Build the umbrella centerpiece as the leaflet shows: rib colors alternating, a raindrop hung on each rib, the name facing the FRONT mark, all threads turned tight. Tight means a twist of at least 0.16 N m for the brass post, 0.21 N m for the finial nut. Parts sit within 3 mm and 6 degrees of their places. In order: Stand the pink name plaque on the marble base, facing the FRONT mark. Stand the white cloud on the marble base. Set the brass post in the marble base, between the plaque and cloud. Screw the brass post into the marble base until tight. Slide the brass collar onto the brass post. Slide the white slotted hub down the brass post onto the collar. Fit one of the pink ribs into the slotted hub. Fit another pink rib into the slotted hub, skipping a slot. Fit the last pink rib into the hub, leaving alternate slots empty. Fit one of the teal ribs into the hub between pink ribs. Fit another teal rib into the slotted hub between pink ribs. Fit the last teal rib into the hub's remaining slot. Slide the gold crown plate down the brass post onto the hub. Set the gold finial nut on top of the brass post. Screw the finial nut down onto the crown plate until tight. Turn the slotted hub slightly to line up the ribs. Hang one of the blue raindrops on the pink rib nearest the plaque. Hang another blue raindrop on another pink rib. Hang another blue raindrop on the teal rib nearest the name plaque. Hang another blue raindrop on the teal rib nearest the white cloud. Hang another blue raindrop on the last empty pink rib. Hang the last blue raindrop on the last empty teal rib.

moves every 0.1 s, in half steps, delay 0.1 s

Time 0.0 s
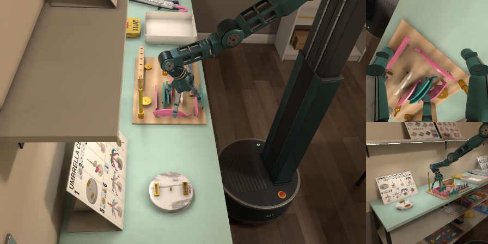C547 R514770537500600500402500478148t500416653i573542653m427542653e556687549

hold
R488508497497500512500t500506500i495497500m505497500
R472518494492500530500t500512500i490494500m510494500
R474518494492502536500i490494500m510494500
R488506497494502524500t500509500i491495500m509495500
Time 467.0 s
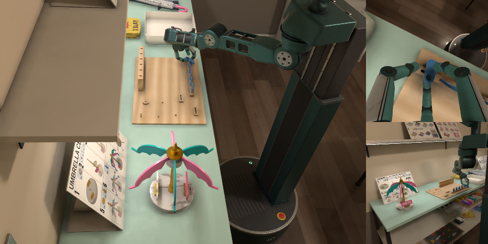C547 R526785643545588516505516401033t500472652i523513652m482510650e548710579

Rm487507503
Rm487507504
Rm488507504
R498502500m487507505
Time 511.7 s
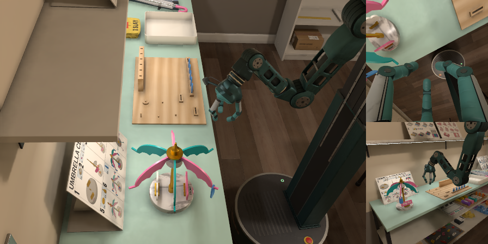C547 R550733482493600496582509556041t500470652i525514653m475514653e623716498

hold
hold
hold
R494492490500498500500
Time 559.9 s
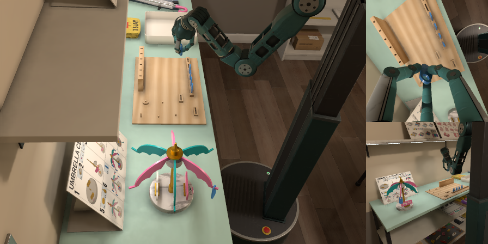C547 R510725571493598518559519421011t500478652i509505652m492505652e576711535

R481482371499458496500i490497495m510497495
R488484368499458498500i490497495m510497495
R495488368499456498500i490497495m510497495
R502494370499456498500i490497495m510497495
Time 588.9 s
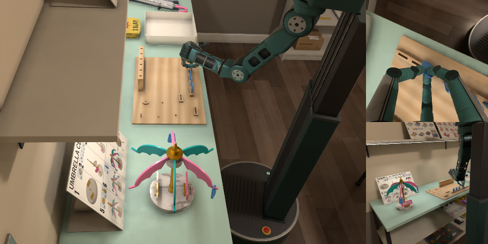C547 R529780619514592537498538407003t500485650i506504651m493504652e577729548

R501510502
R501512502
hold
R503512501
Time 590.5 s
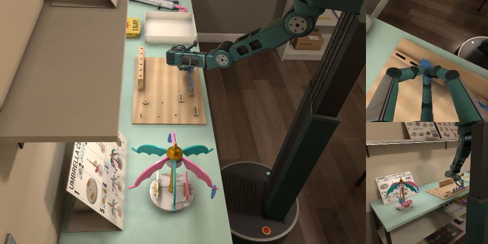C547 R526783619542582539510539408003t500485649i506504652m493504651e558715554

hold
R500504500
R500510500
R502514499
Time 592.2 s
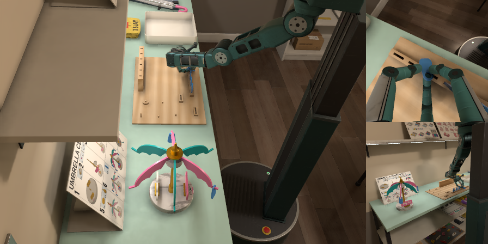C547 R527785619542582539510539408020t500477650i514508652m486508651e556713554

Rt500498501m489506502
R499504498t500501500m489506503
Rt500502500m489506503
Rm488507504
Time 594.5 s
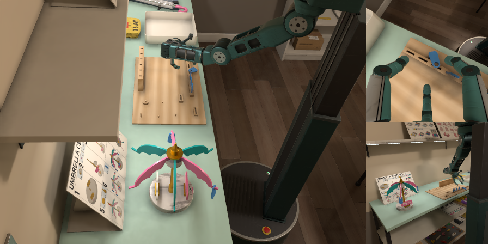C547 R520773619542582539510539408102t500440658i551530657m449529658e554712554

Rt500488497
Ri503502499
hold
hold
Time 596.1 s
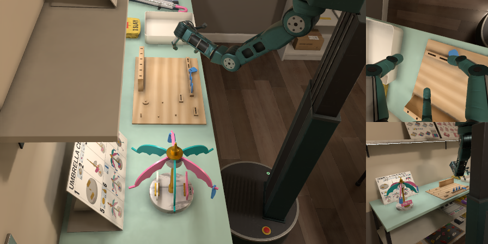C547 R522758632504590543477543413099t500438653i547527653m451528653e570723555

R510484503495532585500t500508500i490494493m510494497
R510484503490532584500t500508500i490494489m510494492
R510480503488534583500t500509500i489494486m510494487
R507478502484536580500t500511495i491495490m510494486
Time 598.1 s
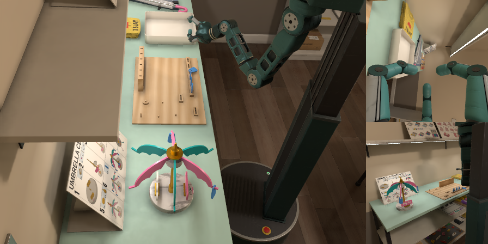C547 R525732637446517583539418542041t500471637i525514636m475515636e597736547

R511512496431526551500
R514522493428526547500
R516536492423526541500
R517546488422524537500
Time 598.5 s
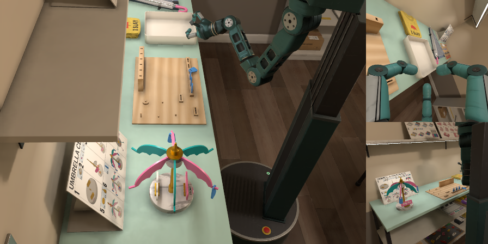C547 R528734636453539579572464560042t500471637i525514636m475515636e598735550

R518560485420524531500
R517568483417522528500
R508568480415518524500
R494562479413514525500
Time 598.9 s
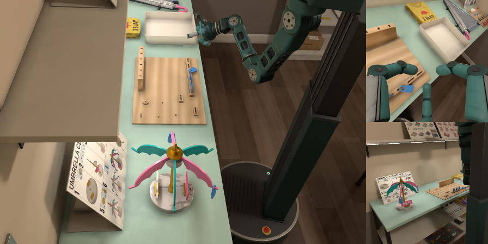C547 R531746632452567556584516552042t500471637i525514636m475515636e600735553

R473548478414510527500
R463540479420506525500
R493562486437508508500
R533590492455510489500
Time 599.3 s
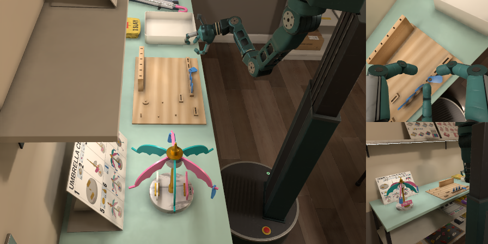C547 R527758626441580515580555523042t500471637i525514636m475515636e598731561

R554594495473508478500
R554576495484506478500
R540554494490504484500
R528536494494504489500
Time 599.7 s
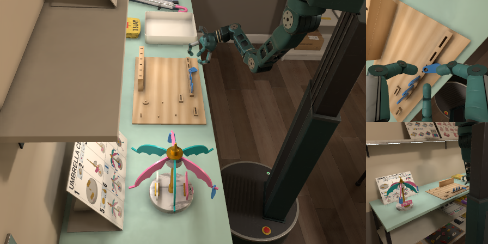C547 R535775625450587498587550506042t500471637i525514636m475515636e599730564

R514518497
R504506501501500496500
hold
hold
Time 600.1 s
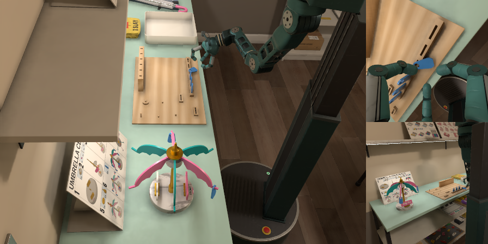C547 R539780624455589496589545503042t500471637i525514636m475515636e600730564

R489520498500502500500
R478540497497502499500
R471552496497502499500
R474548499
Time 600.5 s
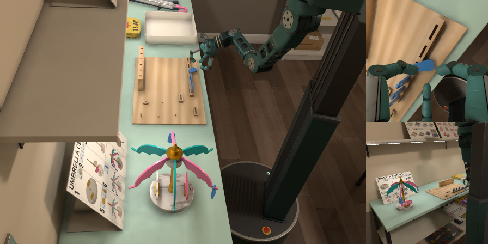C547 R537784624455589496589545502042t500471637i525514636m475515636e599730565

R482536498
R491520499
R496508499
R497504499
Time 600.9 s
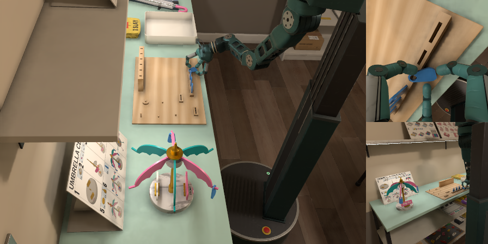C547 R533791623456590496590544501042t500471637i525514636m475515636e597728567

hold
Ri501500501
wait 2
Rt500506500i497498501m504498500
hold
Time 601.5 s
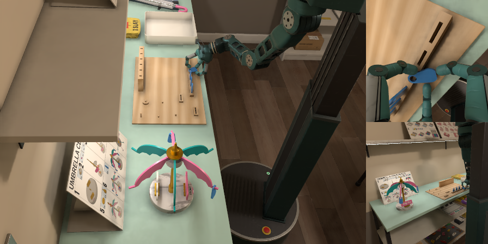C547 R533792623456590496590544501041t500471637i525514636m475515636e596728567

Ri496498501m504498500
Rt500503500i496498500m504498500
Rt500498500i496498500m500500501
Rt500499499i499499499m502499499
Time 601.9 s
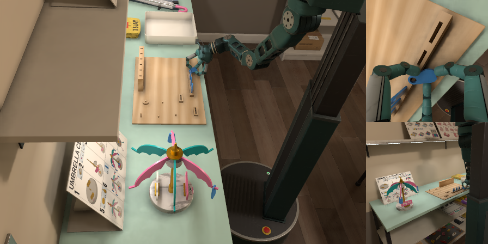C547 R533792623456590496590544501032t500476637i521512636m478513637e596728567

Rt500502498i497498498m504497497
hold
Ri497498499m505497498
Rt500503498i497498499
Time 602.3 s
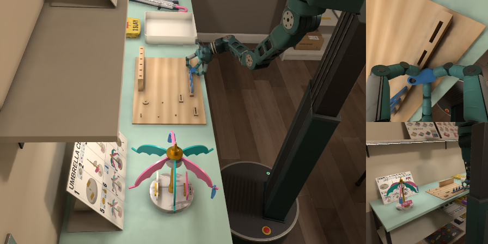C547 R533792623456590496590544501031t500475636i519511635m479512636e596728567

hold
hold
hold
hold
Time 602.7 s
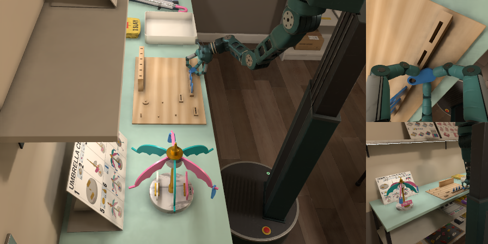C547 R532792623456590496590544501030t500475636i519511636m479512637e596728567

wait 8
R500492500
R500486500
R500482500
R500480500
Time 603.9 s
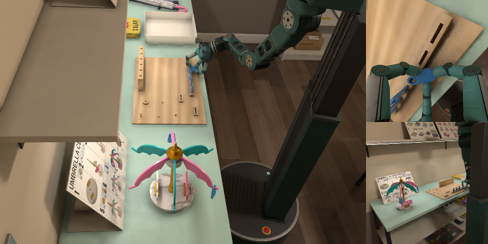C547 R532790623456589496590545501030t500475636i519511636m479512637e597728567

R500472500
R500466500
R500464500
R500468500
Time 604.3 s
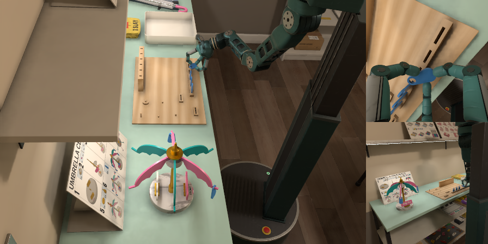C547 R532784623456590496590544501030t500475636i519511636m479512637e597729565

R500480500
hold
hold
hold
R499484498507500502500
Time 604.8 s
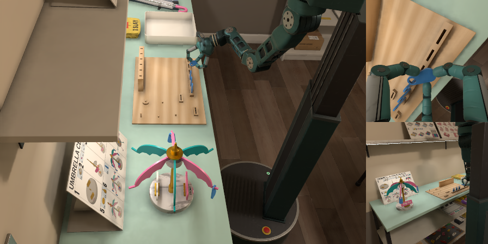C547 R533781623456590496590544501030t500475636i519511636m479512637e597729565

R499464498517500507500
R497432492531498510500
R495406487545496511500
R488384479553492511500
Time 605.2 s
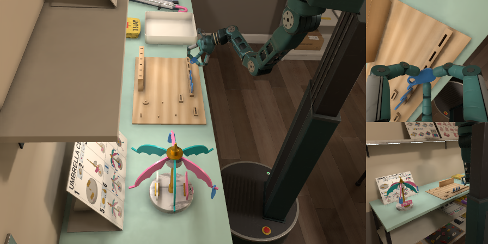C547 R532774623452588506588547507030t500475636i519511636m479512637e599732559

R482376473558488509500
R472374463562484505500
R467382455562484501500
R461388444565482498500
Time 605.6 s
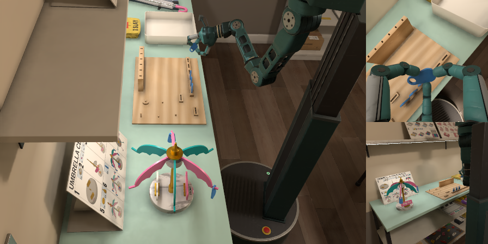C547 R529749619446576535584544532030t500475636i519511636m479512637e601736548

R455392435566480495500i498498499m504496497
R454400425566478495500
R450410416566476493500
R451420407565476491500
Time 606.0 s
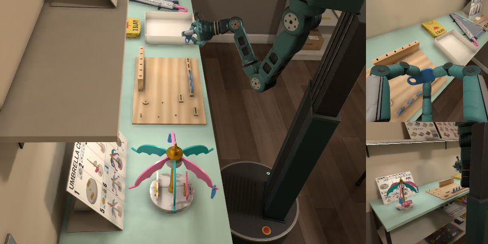C547 R520726606441555559578520559030t500475636i519511636m479512636e600737541

R451428401565476491500
R455438393564476489500
R459446387566476489500i499499499m504496497
R466452383566476489500i499499499m504496497
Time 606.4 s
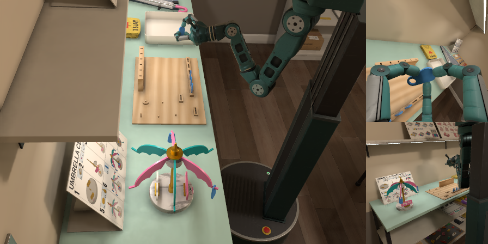C547 R510710587433529569567484572030t500475636i519511635m479512636e599738535

R471458379565476487500i499498499m504496497
R478464374565476487500m504496497
R483470372565476487500m504496497
R492474371568476488500i499498499m504496497
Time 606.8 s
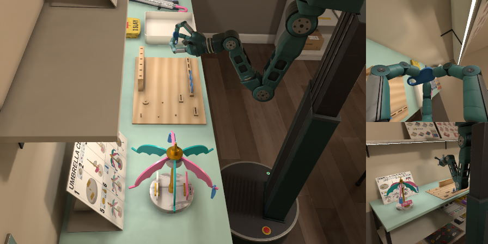C547 R503701562424504565552445565030t500475636i519511635m479512636e599738529

R500478370570478487500i499498499m504496497
R510484371572478489500t500504498i499498499m504496497
R517486370573478490500i499498499m504496497
R526490373576480492500i499498499m504496497
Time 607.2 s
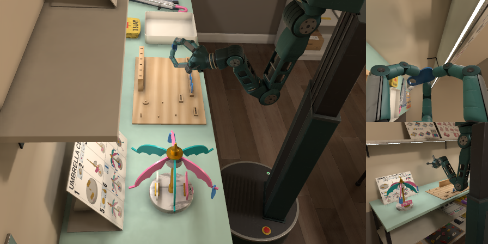C547 R503695535414483548538415537030t500475636i518511635m479512636e602739525

R533492375578482493500i499499499m504496497
R543498378583482493500m504496497
R550504380585484495500i499499500m504496498
R557512388589486498500i500499500m504496498
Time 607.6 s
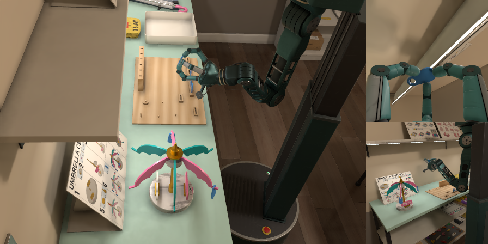C547 R509693508408468522530405490030t500475636i519511635m479512636e607739523

R564518394590488501500i500499500m504496497
R568530405591492505500i500498499m504496497
R569542415592494507500i500498499m504496497
R569556426593496509500i500498499m503496497
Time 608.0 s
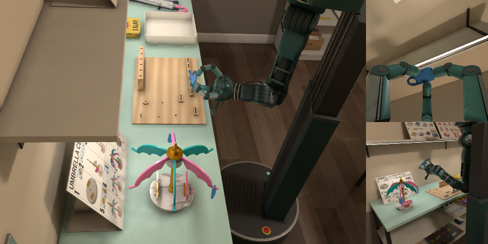C547 R522697485407464492533429438030t500475636i519511635m479512636e611739527

R569566437591496511500i500499500m503496497
R564582447590496514500i500499500m503496497
R559596457588496515500i500499500m503496497
R551612464584496514500i500498500m503496498
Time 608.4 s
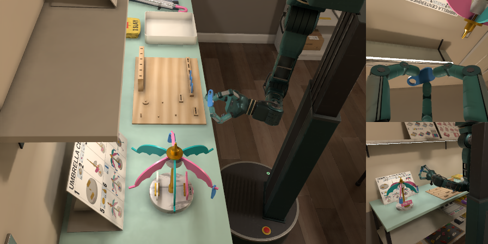C547 R536710471410471468538483409030t500475636i519511635m479512636e614739535

R542620470579494512500i500498500m503496498
R531628474570494506500i500498500m503496498
R520628478561494503500i500498500m503496498
R511622483551494499500i500498500m503496498
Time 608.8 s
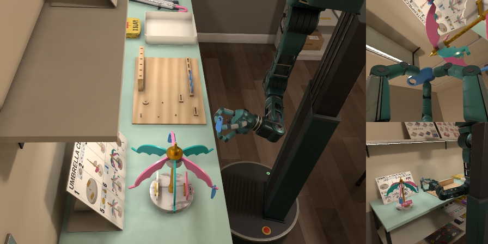C547 R546735464413487453540537416030t500475636i519511636m479512636e614738540

R503608486541494496500i500498500m503496498
R493578488526496495500i500498499m503496498
R487544488514498497500i500498499m503496498
R490518491506500498500i500498499m503496498
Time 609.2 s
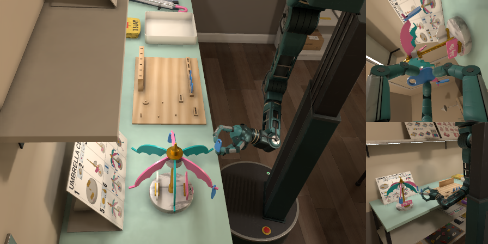C547 R547757460415502448543559431030t500475636i518511636m479512636e613739538

Ri500498500m503496498
Ri500498500m503496498
Ri500498500m503496498
Ri500498499m503496498
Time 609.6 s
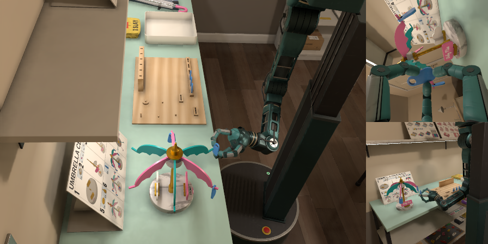C547 R546759459415504448543560433030t500475636i518511636m479512636e613739536

Ri500498499m503496498
R497500499501502497500i500498499m503496498
R494502496501504491500i500498500m503496499
R493502492502506487500i500498500m503496499
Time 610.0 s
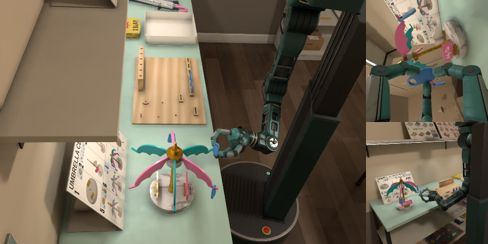C547 R545759459414504448544560433030t500475636i519511636m479512636e613739536

R492502490501506485500i500498500m503496498
R492502490502504489500t500504498i500498500m503496498
R491504493i500498499m503496497
R489504493i500498499m503496497
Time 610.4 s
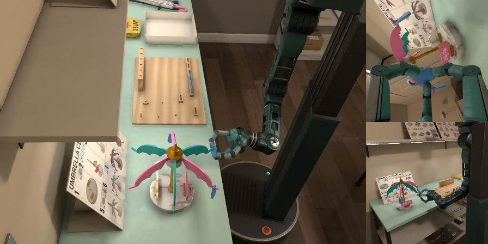C547 R544760457413513452546557432030t500475636i519511636m479512637e613739534

R487504494i500498499m503496497
R486504490i500498500m503496498
R485504488i500498500m503496498
R487506492i500498500m503496498
